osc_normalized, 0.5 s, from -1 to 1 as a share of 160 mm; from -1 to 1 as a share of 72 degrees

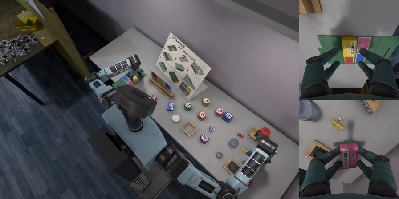R 460 -505 102, 7 -17 -98, 66 -73 17, 36, tips 19 -26 131, 19 26 131, -19 27 131, -19 -25 131. L 368 468 64, 0 26 -97, -100 -1 0, 47, tips 19 32 131, 19 -32 131, -19 -32 131, -19 32 131. Base. Camera -64 -312 1233, 28 40 -87, 73 -68 -8

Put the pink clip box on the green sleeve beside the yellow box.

[0.000, 0.000, 0.000, 0.000, 0.000, 0.000, 0.63, 0.000, 0.000, 0.000, 0.000, 0.000, 0.000, 0.000, 0.000, 0.000, 0.000, 0.000, 0.000, 0.002, -0.002, 0.126, 0.000, 0.000, 0.000, 0.15, 0.000, 0.000, 0.000, 0.000, 0.000, 0.000, 0.000, 0.000, 0.000, 0.000, 0.000, 0.000, 0.000, 0.000, 0.000]
